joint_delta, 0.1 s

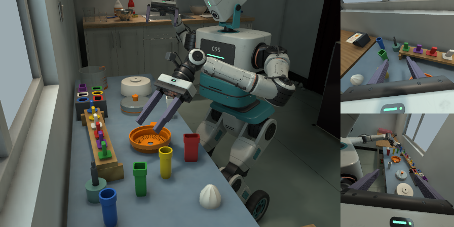R joints 103 126 -39 124 -23 82 -26, 217 -307 338, 64 64 -42, 74 -67 11, 128. L joints 81 37 -63 87 -139 75 49, 720 237 146, 80 6 -60, 8 -100 0, 65. Torso joints 202. Base. Camera 1182 862 546, -60 -68 -43, -75 66 0

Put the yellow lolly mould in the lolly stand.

R500500500500500500500500 L479568518527519468473500 B500500500
